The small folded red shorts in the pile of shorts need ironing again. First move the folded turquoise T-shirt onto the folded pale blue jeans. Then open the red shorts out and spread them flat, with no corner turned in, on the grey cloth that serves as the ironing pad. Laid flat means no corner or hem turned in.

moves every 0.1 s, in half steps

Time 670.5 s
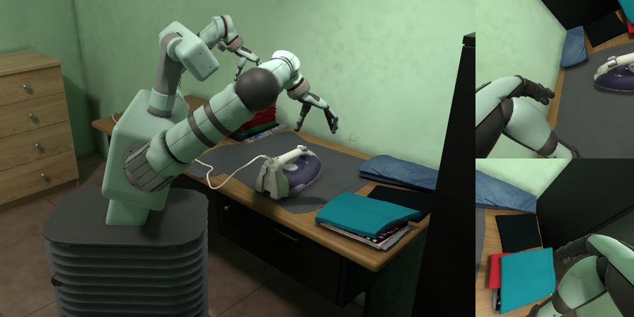C525 R555620563500600500600500499081t513490603i518589604m503590605e511570491 L512612665500600500400500501080t513510603i518411604m503410605e435614689

R497496497 L497496497
R500498491t500506501i500494501m500494500
R502500481501496498500t500511501i500489501m500488500
R506502463502494496500t500511501i500488501m500488500
R509504442502492496500t500512500i500489500m500488500
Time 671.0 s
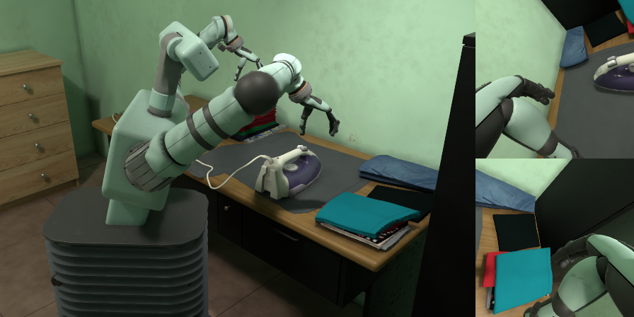C525 R556621557501600500600499502065t513500605i518577606m503578605e510570486 L512613665500600500400500501080t513510603i518411604m503410605e435613689

R512506426500488496500t500511500i500489500m500488500
R517506415501484494500t500505500i500497500m500498500
R517508409501484494500t501521498i500487499m500493499
R516510406501484494500t500504500i500497500m500497500 L498496499
R517510405501484494500t501514498i500490499m500493499
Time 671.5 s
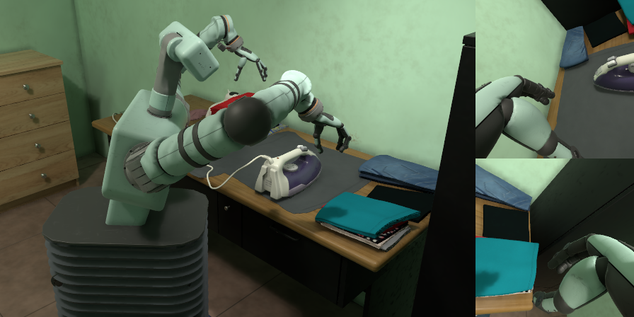C525 R561624534507600502598493517038t513516604i518565605m503568605e505576462 L512612665500600500400500501080t513510603i518411604m503410605e435614689

R519510405502484495500t500494500i500503500m500499500
R518510407502484495500
R518510407501484494500
R518508407501486494500
R518508407501486494500
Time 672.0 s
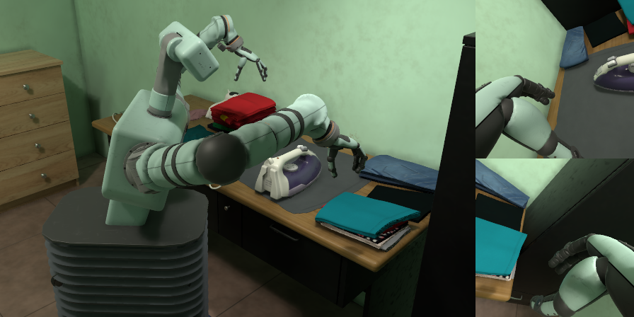C525 R567627509512599505594487531044t513511604i518567605m503568605e494586442 L512612665500600500400500501080t513510603i518411604m503410605e435614689

R516508413501486494500
R513508424501488494500
R511506443500490496500
R507502461501494498500
R503498479501496498500
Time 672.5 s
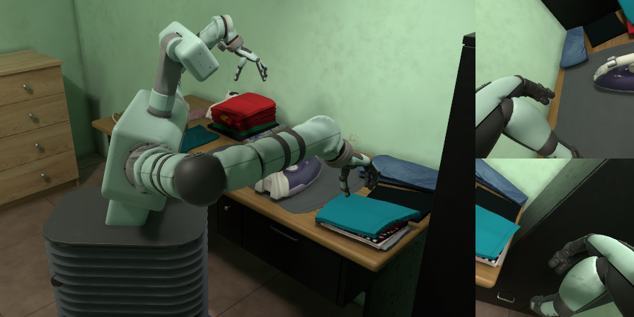C525 R570629492516598507590483540044t513511604i518568605m503568605e485592434 L512612664500600500400500501080t513510603i518411604m503410605e435614689

R500498491
hold
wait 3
R497496501
R496494500
hold
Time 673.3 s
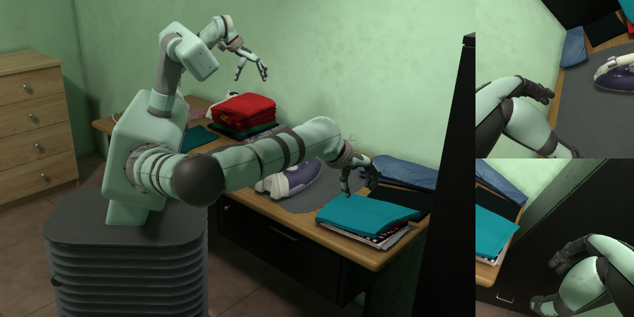C525 R570629492516598507590482541044t513511604i518568605m503568605e484592433 L512612665500600500400500501080t513510603i518411604m503410605e435614689

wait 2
L498498499
L500500500498498499500
L502504501496498498500
L505508502494496499500e507516503
L511514505490494498500e514524504
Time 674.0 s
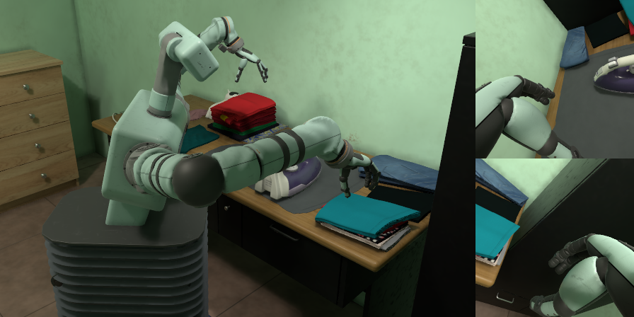C525 R570629492516598507590482541044t513511604i518568605m503568605e484592433 L513614665500600497400500499080t513510603i518411604m503410605e436615689

L517520506486492498500e514528504
L521524503483492499500e518530504
L527528499483492499500e524538505
L534532493479492497500e531542505
Re502500501 L541538488477492498500e537548501
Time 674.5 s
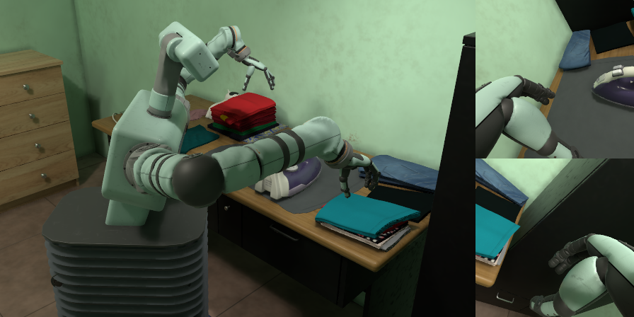C525 R570629492516598507590482541044t513511604i518568605m503568605e484592433 L520622665502598481400501492080t513510603i518411604m503410605e441625690

L547538480476494500500e547546499
L554542470476496500500e552550497
L562540456476498500500e562548493
R498498499 L569540441478500501500e576548488
L573534423479502502500e584540484
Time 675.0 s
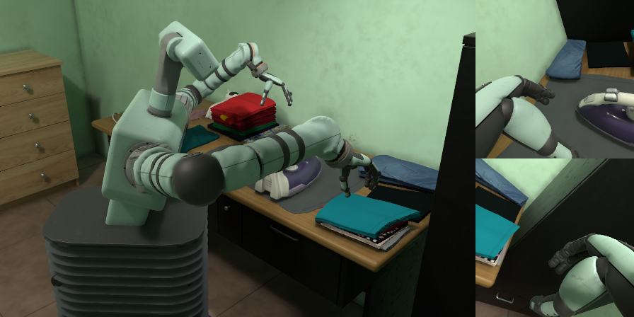C525 R570629492516598507590482541044t513511604i518568605m503568605e484592433 L536634654501591459401497489080t513510603i518411604m503410605e457638689

L574530406479506502500e591534478
L572524390481510502500e599526471
L570516376488512503500e607516463
L562508364493514501500
L553502355496516498500
